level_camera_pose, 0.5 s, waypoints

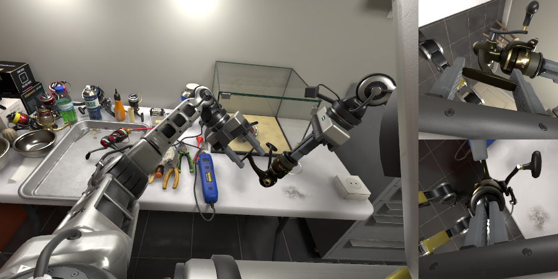R 256 336 410, -43 90 4, 31 10 95, 5. L 152 389 442, 72 59 -37, 59 -80 -12, 63. Camera 579, 6 61 79, 100 -10 0
R564584352457590504531510595005 L538597361572559463559420488063

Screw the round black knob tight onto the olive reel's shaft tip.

R564584353458590504531510595050 L538597361573558463558420488053
